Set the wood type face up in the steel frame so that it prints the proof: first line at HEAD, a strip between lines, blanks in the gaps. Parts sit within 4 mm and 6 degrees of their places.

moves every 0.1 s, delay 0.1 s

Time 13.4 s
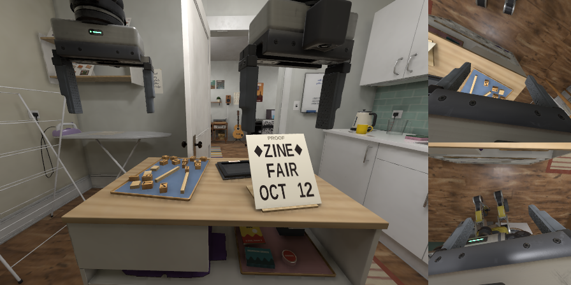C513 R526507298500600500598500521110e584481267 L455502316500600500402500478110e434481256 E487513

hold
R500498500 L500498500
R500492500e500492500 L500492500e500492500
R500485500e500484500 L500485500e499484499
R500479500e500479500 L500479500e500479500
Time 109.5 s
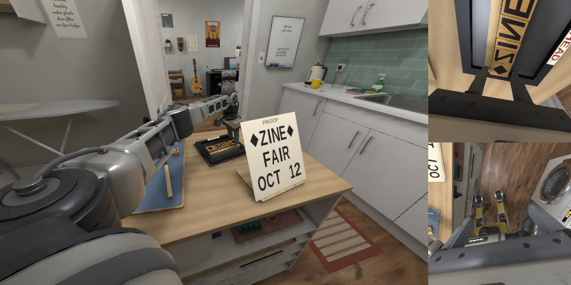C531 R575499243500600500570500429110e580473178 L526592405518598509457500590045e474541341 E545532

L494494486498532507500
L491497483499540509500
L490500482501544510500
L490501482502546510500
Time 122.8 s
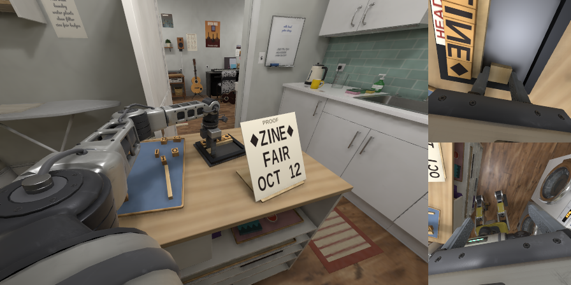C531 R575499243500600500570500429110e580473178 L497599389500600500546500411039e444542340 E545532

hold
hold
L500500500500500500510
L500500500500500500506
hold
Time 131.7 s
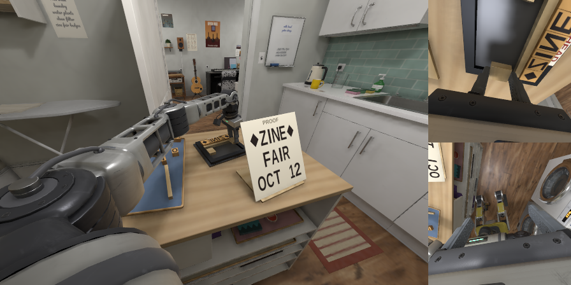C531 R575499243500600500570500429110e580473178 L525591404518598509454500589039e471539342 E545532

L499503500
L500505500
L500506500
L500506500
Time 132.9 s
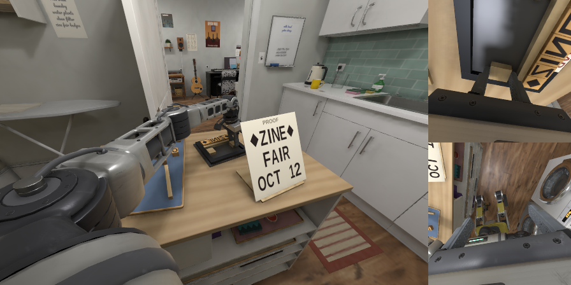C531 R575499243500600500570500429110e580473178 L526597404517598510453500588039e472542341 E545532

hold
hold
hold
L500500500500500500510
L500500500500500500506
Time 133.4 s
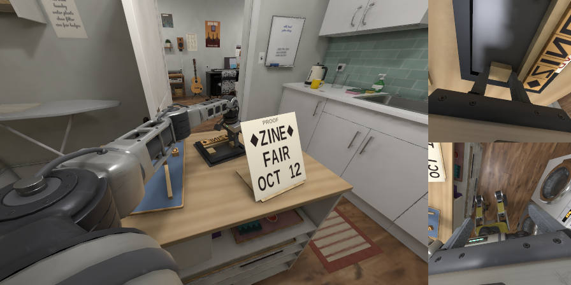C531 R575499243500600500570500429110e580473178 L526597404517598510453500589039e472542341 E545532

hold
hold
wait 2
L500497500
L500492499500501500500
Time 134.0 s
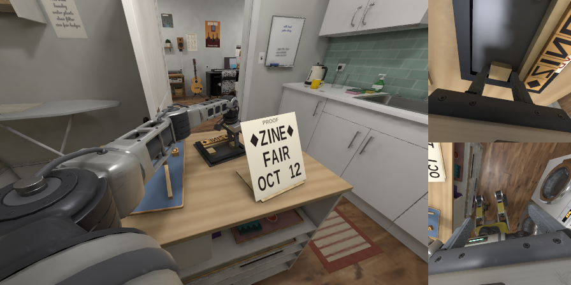C531 R575499243500600500570500429110e580473178 L526597404517598510453500589045e472542341 E545532

L497487497500503500500
L492485493499506501500
L479485484499514502500
L467486473499523502500
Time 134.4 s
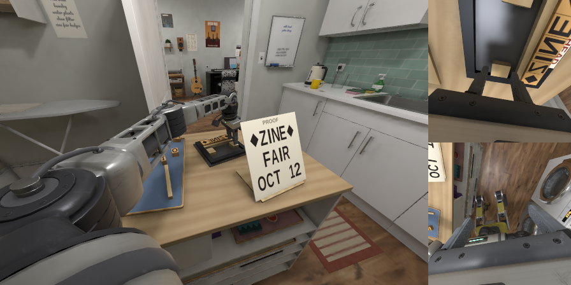C531 R575499243500600500570500429110e580473178 L523592401517598508460500592045e469540342 E545532

L453491463499531503500
L446496456499537505500
L443499453499540505500
L443500453500541505500
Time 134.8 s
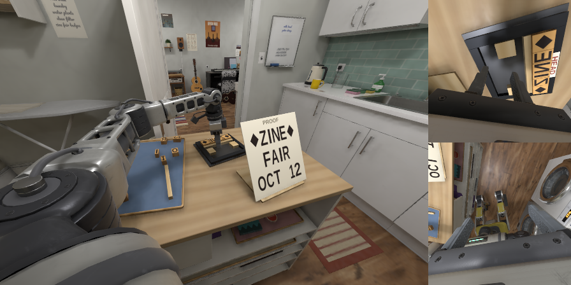C531 R575499243500600500570500429110e580473178 L503588385513599500507499600045e444539340 E545532

L442502453501541505500
L442503452501541505500
L442504452501540504500
L444505454502539504500
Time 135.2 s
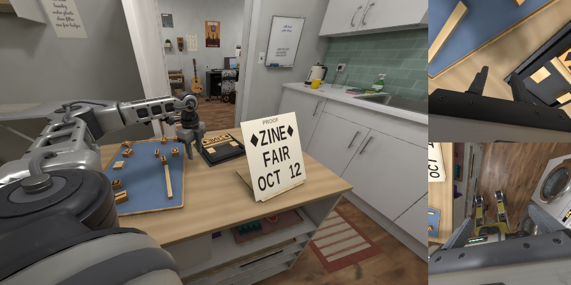C531 R575499243500600500570500429110e580473178 L478589365505600497563499578045e419537328 E545532

L451506459502535503500e459492456
L460506467502529502500
L474505479501519501500
L486504489500510501500
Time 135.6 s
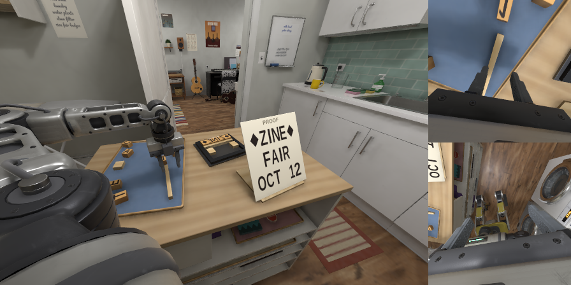C531 R575499243500600500570500429110e580473178 L459591349501600500591499540045e401533309 E545532

L495502496
hold
L499500500
hold
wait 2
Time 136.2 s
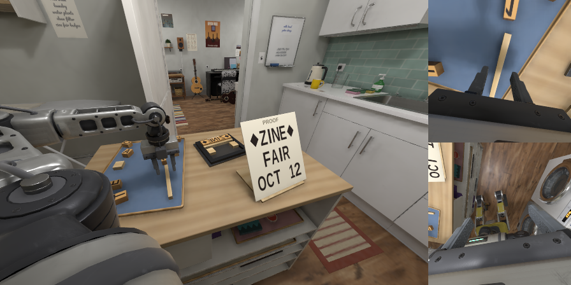C531 R575499243500600500570500429110e580473178 L456592347500600500594500535045e398532305 E545532

L500505501500500500481
L500510501
L499515501
L499517501500499500500
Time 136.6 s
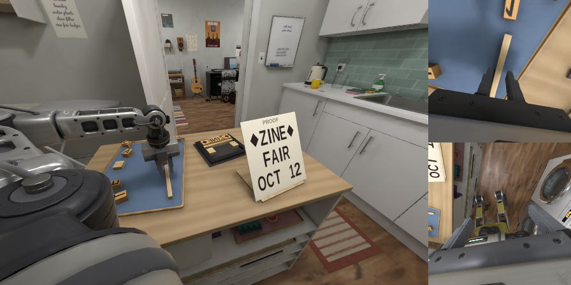C531 R575499243500600500570500429110e580473178 L456595348500600500594500535026e398532305 E545532

L500514500
L500509500
L500504500
hold
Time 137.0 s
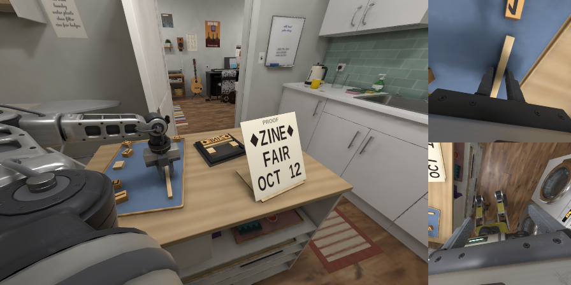C531 R575499243500600500570500429110e580473178 L456600348500600500593500536026e399531306 E545532

hold
L500500500500500500483
hold
hold
hold
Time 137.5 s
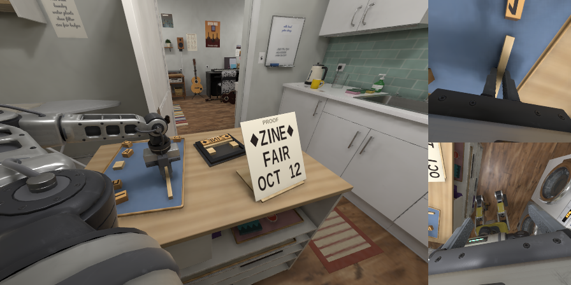C531 R575499243500600500570500429110e580473178 L456600348500600500593500536013e399531306 E545532

hold
L501500500500500500495
L501500500500500500504
L500500500
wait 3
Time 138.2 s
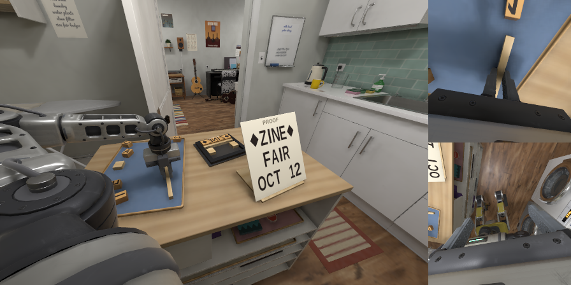C531 R575499243500600500570500429110e580473178 L456600348500600500593500536013e399531306 E545532

L500495500
L500490500
L501485500
L502482502500502500500
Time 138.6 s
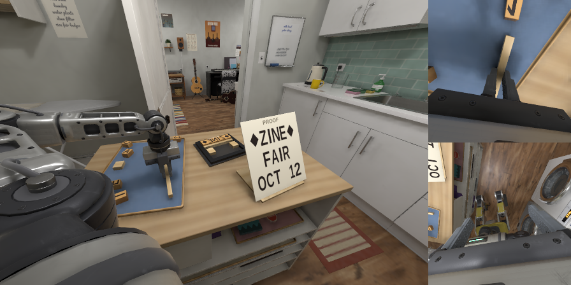C531 R575499243500600500570500429110e580473178 L456597348500600500593500536013e399531306 E545532

L510481507500507500500
L520483514499514500500
L534489525499523501500
L546494533499531500500
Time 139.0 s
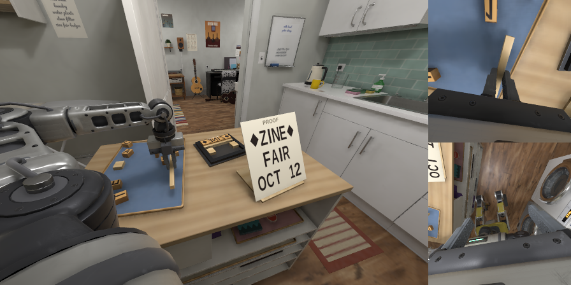C531 R575499243500600500570500429110e580473178 L462590352500600499598500521013e401532310 E545532

L552498537499535500500
L553500538499536500500
L554502538500536500500e556507537
L554502538500536500500e560503531
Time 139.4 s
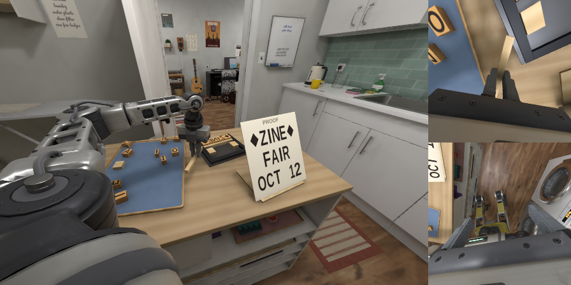C531 R575499243500600500570500429110e580473178 L485589368499600496595500470013e421537330 E545532

L554503539500537500500
L552505539500536500500
L547505535501533500500
L540505530501528500500
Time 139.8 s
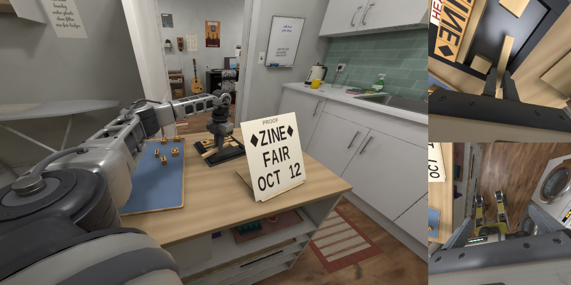C531 R575499243500600500570500429110e580473177 L508591384497600496566499425013e450539341 E545532

L526503520501518500500
L513503511501509500500
hold
L500500502501501500500
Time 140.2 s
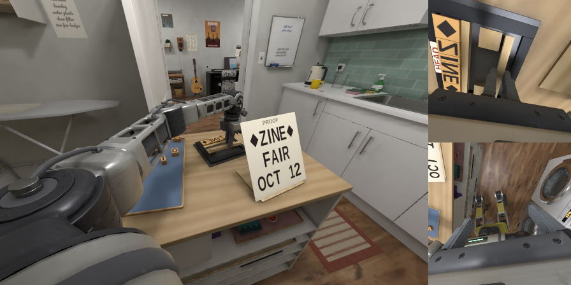C531 R575499243500600500570500429110e580473178 L518592391496600497547499411013e469539342 E545532

hold
hold
hold
L500502500
L500504501
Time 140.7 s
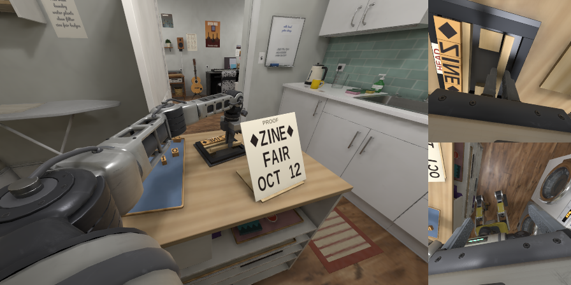C531 R575499243500600500570500429110e580473178 L518592391496600498546500411013e469539342 E545532

L499505501
L499506500
L500506500
L500506500
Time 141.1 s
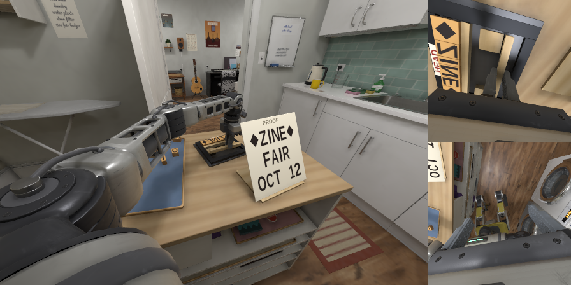C531 R575499243500600500570500429110e580473178 L518594392496600498546500411013e469540342 E545532

L500505500
L500503500
L501501500
L502501501
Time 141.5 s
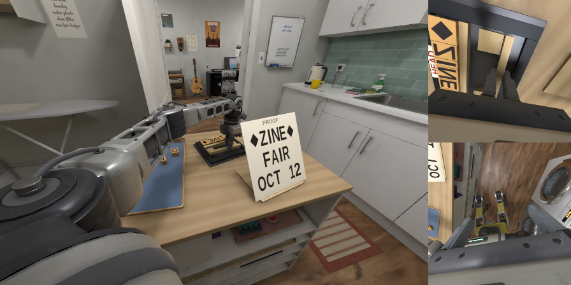C531 R575499243500600500570500429110e580473178 L518596392496600498546500411013e469541342 E545532

L502501501
hold
L501501500
L500503500
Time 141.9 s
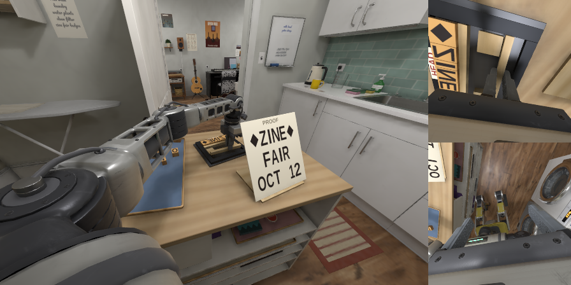C531 R575499243500600500570500429110e580473178 L518597392496600498546500411013e470541342 E545532

L500505500501500499500
L499505500502500497500
L499504499501500496500
L499503500
